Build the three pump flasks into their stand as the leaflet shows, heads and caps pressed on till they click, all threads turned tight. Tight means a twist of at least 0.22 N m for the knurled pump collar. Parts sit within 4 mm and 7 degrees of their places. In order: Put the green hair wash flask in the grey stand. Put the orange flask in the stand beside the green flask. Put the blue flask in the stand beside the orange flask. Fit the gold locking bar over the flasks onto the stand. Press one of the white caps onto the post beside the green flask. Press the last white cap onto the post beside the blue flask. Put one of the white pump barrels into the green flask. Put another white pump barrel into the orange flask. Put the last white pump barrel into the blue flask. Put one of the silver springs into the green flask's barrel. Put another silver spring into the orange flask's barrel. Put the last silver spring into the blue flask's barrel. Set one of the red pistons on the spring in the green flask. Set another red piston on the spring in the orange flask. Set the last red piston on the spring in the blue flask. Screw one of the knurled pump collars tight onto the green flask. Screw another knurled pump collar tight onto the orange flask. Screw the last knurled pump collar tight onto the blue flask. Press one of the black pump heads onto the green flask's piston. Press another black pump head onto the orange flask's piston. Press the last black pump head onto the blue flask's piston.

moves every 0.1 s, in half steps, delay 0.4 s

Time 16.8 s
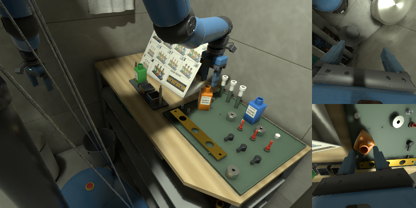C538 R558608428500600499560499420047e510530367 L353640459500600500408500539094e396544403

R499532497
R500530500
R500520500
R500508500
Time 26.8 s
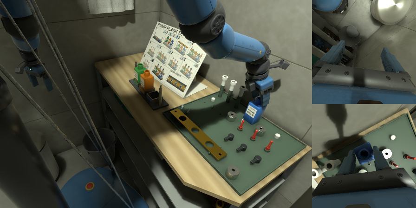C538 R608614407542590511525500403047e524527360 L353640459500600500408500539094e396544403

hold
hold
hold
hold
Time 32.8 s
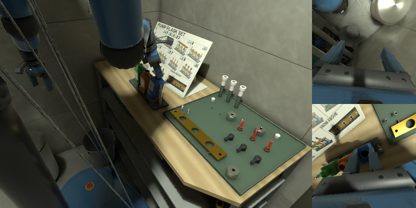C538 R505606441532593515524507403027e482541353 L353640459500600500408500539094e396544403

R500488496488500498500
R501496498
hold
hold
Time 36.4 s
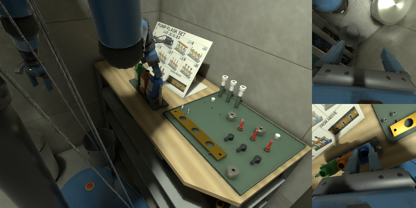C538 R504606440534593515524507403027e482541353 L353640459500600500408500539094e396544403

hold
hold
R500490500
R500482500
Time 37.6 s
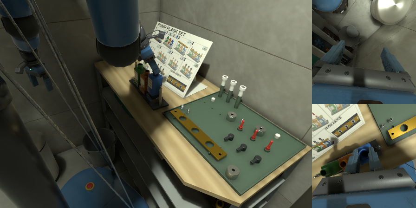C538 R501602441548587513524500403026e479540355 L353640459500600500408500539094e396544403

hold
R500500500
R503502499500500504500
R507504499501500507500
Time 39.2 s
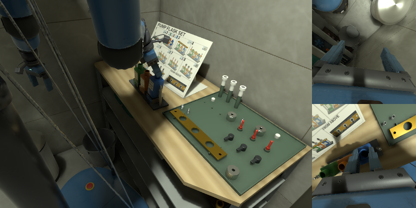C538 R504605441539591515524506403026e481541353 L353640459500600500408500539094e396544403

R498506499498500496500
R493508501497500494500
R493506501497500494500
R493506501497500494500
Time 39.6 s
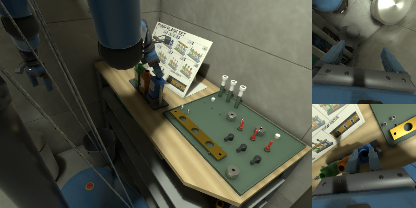C538 R505606440539591516524507403026e481541352 L353640459500600500408500539094e396544403

R493506501497500494500
R495506502498500495500
R495506502498500495500
R493506501498500495500
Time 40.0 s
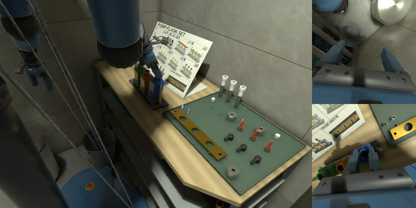C538 R503607441543589514524504403026e480540354 L353640459500600500408500539094e396544403

R495506502498500495500
R495508502
R495508502499500497500
R496508500499500497500
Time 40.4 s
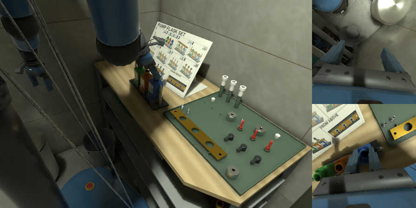C538 R502609441547587513525502403026e479540355 L353640459500600500408500539094e396544403

R497508501
R497508501
hold
hold
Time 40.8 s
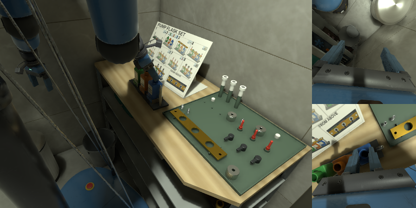C538 R501611441549586513524500403026e479539357 L353640459500600500408500539094e396544403

R501500498499500502512
R501500498500500500500
hold
R500500500
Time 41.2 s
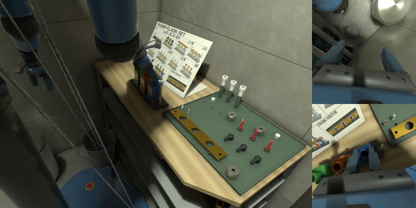C538 R501612441550586512524500403026e478539358 L353640459500600500408500539094e396544403

hold
hold
hold
hold
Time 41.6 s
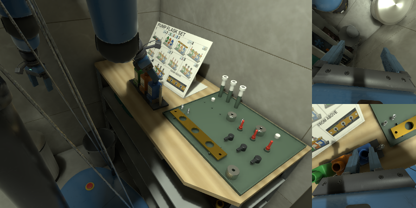C538 R501612441550586513524500403026e478539357 L353640459500600500408500539094e396544403

R500500500
R500484500
R501460498500500500526
R507450488498506503500
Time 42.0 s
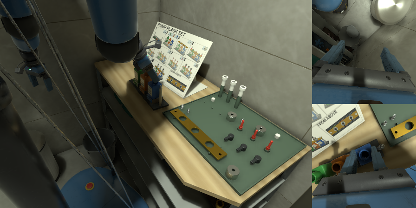C538 R501612441550586512524500403038e478539358 L353640459500600500408500539094e396544403

R518452473498516508500
R535478451498530512500
R550512427499544518500
R558534414500554521500
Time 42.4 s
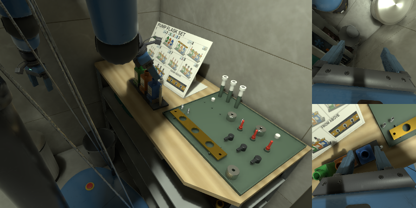C538 R502605440549587511523500403064e479540355 L353640459500600500408500539094e396544403

R561546408501556523500
R563550409505556524500
R562552411508556523500
R561552413509558521500
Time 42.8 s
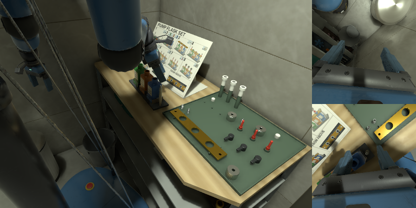C538 R512606426538592497492500400064e482542348 L353640459500600500408500539094e396544403

R560552414511556520500
R559552416513554517500
R559550421514554515500
R552542433514546512500
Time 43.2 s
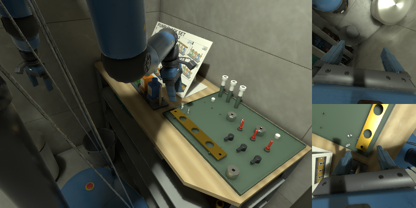C538 R526617406517598490450500414064e485543340 L353640459500600500408500539094e396544403

R539530451512534507500
R523516472508520502500
R509506489
hold
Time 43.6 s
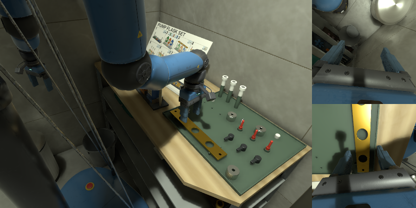C538 R538628389501600497420499440064e486543335 L353640459500600500408500539094e396544403

R500498500498500499500
hold
hold
hold
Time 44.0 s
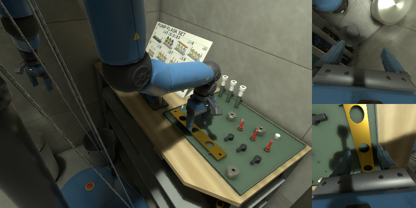C538 R541631385500600501415500448064e486544334 L353640459500600500408500539094e396544403

R501514503
R501530503
R499534502
R500530500
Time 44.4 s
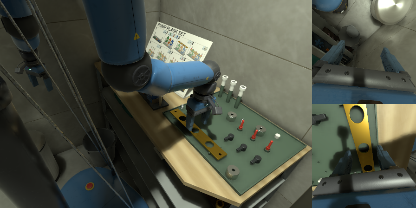C538 R541630385500600500415500448064e486544334 L353640459500600500408500539094e396544403

R500520500
R500510500
hold
hold
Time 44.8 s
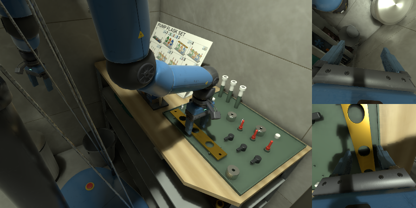C538 R541637385500600500415500448064e489543337 L353640459500600500408500539094e396544403

R500500500500500500470
hold
hold
hold
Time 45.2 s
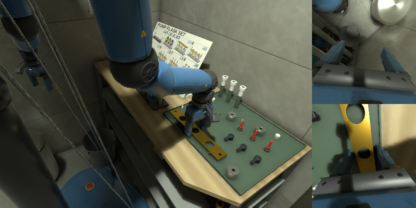C538 R541639385500600500415500448064e489543337 L353640459500600500408500539094e396544403

hold
hold
hold
hold
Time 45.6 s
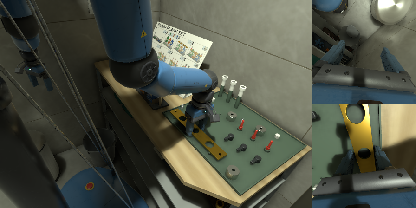C538 R541639385500600500415500448046e489543337 L353640459500600500408500539094e396544403

R498474499
R496446502
R488422516
R478404531
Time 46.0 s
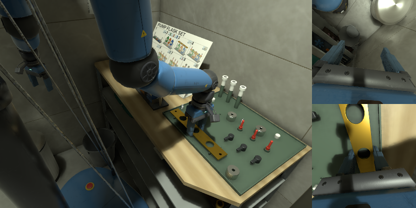C538 R541639385500600500415500448046e489543337 L353640459500600500408500539094e396544403

R467400550
R457412563
R454436568499502502500
R453458570
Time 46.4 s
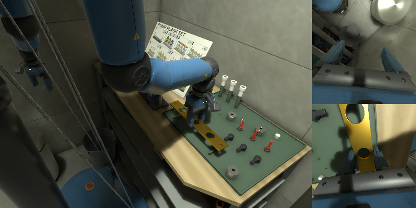C538 R539622389500600500415500448046e485544333 L353640459500600500408500539094e396544403

R449478574
R446490580502500501500
R439496587502502501500
R433498598
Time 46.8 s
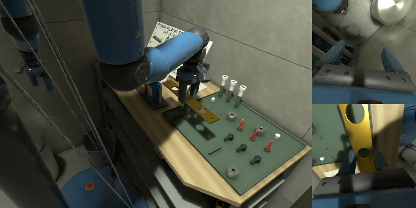C538 R529608403500600499414500449046e485543336 L353640459500600500408500539094e396544403

R431498601
R431498601
R431498601502502501500
R429498600
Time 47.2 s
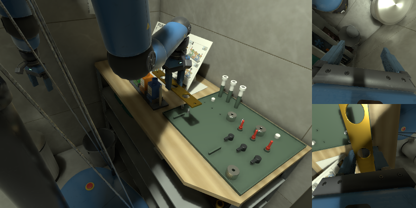C538 R516607422500600500414500450046e488542348 L353640459500600500408500539094e396544403

R434498591
R442498582
R457502563502502501500
R472506542
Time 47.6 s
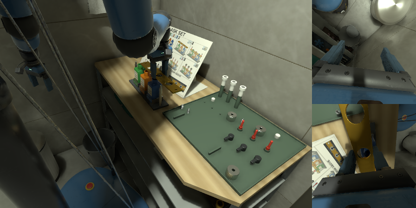C538 R500607444500600500413500450046e487536367 L353640459500600500408500539094e396544403

R486504520
R497500505
hold
hold
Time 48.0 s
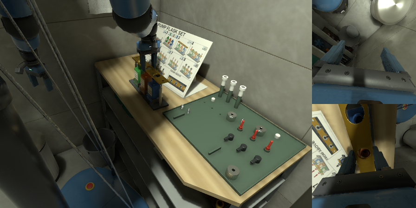C538 R490608458500600500413500451046e485527381 L353640459500600500408500539094e396544403

hold
R500502500
R500508500498500499500
R502510501
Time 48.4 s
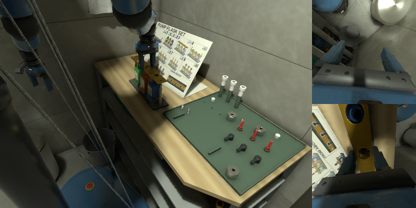C538 R490608459500600500413500451046e485527382 L353640459500600500408500539094e396544403

R500510500
R500510500
R499508502
R500508500
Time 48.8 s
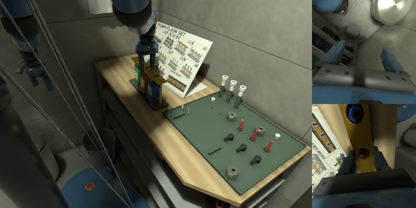C538 R490610459500600500413500451046e485526384 L353640459500600500408500539094e396544403

R500510500
R500510500
R501510498
R501510498
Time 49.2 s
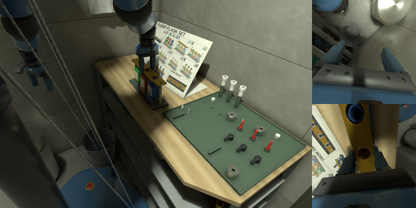C538 R490612459500600499413500451046e485525385 L353640459500600500408500539094e396544403

R500508500
R500508500
R500510500
R501508498
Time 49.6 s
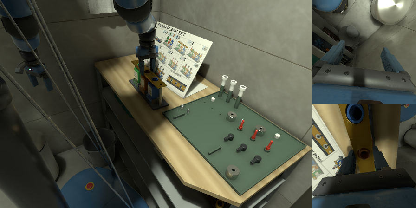C538 R490615459500600500413500451046e485524386 L353640459500600500408500539094e396544403

R500504500
hold
hold
R500502500500500500511
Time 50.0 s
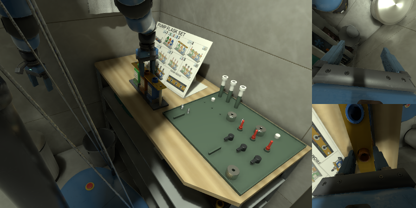C538 R490617459500600500413500451046e485522388 L353640459500600500408500539094e396544403

hold
hold
hold
R499502497500500500476
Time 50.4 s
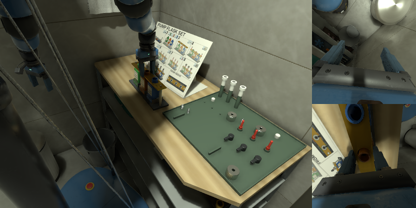C538 R490617459500600500413500451046e485522389 L353640459500600500408500539094e396544403

R499486497
R499462497
R506444494498496499500
R518438485497490498500
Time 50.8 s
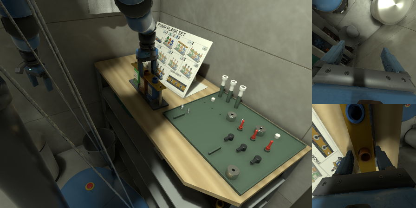C538 R490617459500600500413500451057e485522388 L353640459500600500408500539094e396544403

R544450467495478497500
R575470448491464495500
R597484442489454491500
R608490444490450490500
